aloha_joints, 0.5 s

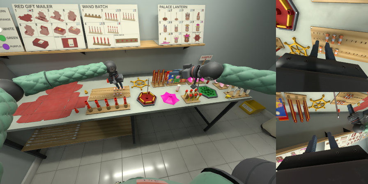R joints 121 87 -122 138 52 -30 42, 650 -330 302, 78 46 -42, -51 86 0, 36. L joints 83 37 -90 102 84 -73 57, 788 47 110, 9 -22 -97, 17 96 -20, 21. Torso joints 627. Base. Camera 143 -15 614, 74 -11 -67, -15 -99 0
[1.455, 0.637, -1.570, 1.787, 1.462, -1.280, 0.987, 0.19, 2.113, 1.524, -2.129, 2.401, 0.916, -0.518, 0.735, 0.33, 0.627, 0.000, 0.000, 0.000]

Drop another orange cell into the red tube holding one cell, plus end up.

[1.468, 0.330, -1.641, 1.178, 1.841, -1.673, 0.878, 0.19, 2.114, 1.526, -2.128, 2.407, 0.913, -0.522, 0.739, 0.33, 0.627, 0.000, 0.000, 0.000]
